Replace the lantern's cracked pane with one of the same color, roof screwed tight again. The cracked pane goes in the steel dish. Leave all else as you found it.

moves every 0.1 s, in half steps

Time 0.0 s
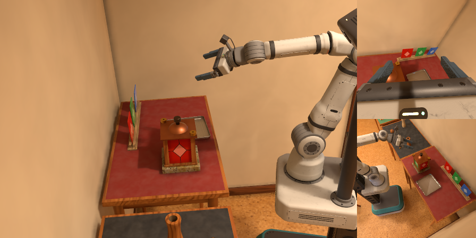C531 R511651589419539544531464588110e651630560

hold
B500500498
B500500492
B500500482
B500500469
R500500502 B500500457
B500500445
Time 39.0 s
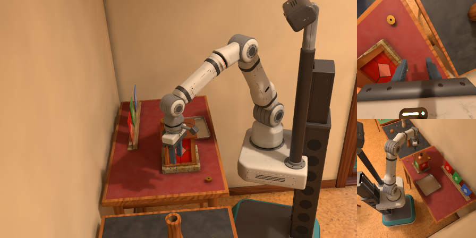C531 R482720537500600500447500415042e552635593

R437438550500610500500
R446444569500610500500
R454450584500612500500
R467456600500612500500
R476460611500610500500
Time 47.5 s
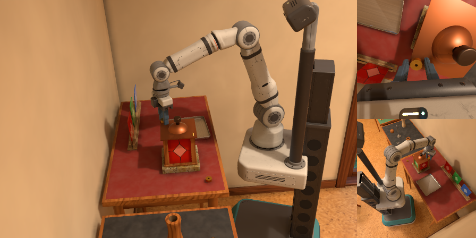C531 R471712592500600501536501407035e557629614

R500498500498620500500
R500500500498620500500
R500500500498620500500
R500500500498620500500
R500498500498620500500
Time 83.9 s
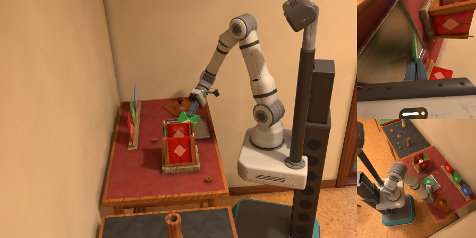C531 R497738644456553428472415455003e561631649

R499510496
R500510498
R500510500
R500498500
hold
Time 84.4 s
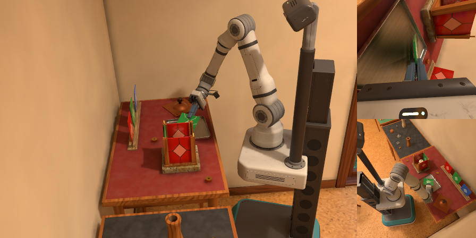C531 R497740643456552427472415456003e560632650

hold
hold
hold
hold
R500500502500500500540
R500500502500500500540
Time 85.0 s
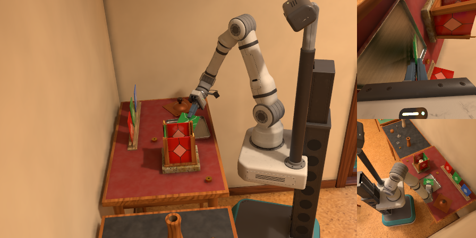C531 R497740643456553428472415455003e560632650

R500500500500500500540
R500500500500500500540
R500500500500500500540
R500498500500500500540
R500498500500500500540
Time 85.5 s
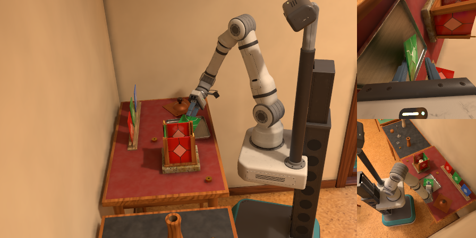C531 R497740643456553428472415455043e560632650

R500500500500500500540
R500500500500500500540
R500500500500500500535
hold
hold
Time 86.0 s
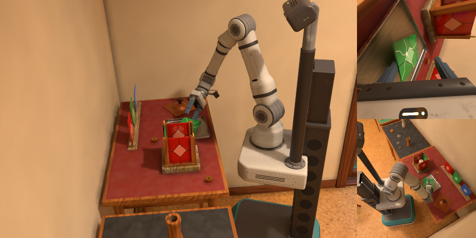C531 R497740643456553427472415455087e560632650

hold
hold
hold
R505498507
R508498515
R511498519
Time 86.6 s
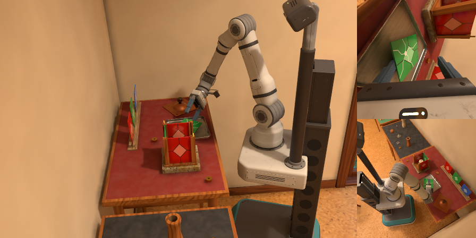C531 R498740645456553428472415455095e560632651

R513498518
R513488520
R514472526502498500460
R511448531504494501460
R503430534509484507460
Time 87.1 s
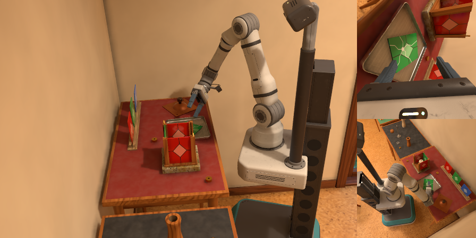C531 R501734651457554427473416453086e565630650

R471432533522460515460
R435446528538436523460
R410456522545424528463
R403460515547420527500
R399462511547420527500
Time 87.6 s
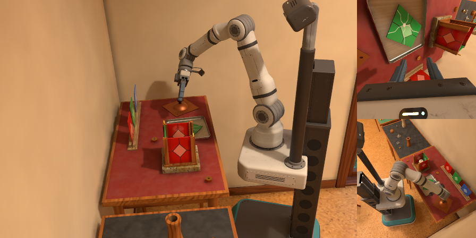C531 R485719658485571431523435427041e557632648

R393468512547420529500
R389476513547420529500
R383482514547420527500
R377492513546420525500
R375500513546420525500
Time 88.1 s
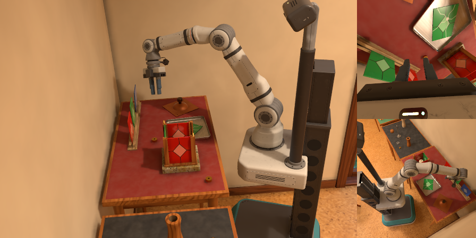C531 R455714661505593465584477451031e536642646

R378504508544424522500
R385502503541430518500
R411502499532446513500
R441500497522464511500
R472498500511482506500
